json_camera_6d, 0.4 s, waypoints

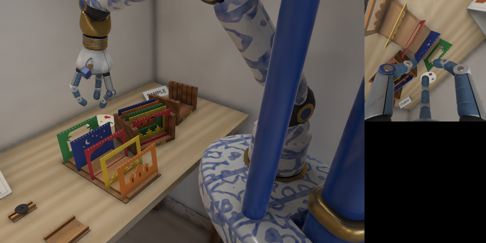R -241 -60 829, -16 85 51, -86 -37 35, 39, tips 0 -28 146, 24 13 146, -24 14 146. Base. Camera 1386, 4 -86 -51
{"arm": {"position": [-0.241, -0.060, 0.829], "rotation": [-0.481, 0.380, -0.790, -0.862, -0.370, 0.346], "gripper": 0.039, "thumb": [0.000, -0.028, 0.146], "index": [0.024, 0.013, 0.146], "middle": [-0.024, 0.014, 0.146]}, "base": [0.000, 0.000, 0.000]}

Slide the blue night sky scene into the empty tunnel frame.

{"arm": {"position": [-0.275, -0.009, 0.847], "rotation": [-0.584, 0.392, -0.711, -0.810, -0.224, 0.541], "gripper": 0.039, "thumb": [0.000, -0.028, 0.147], "index": [0.024, 0.014, 0.146], "middle": [-0.024, 0.014, 0.146]}, "base": [0.000, 0.000, 0.000]}
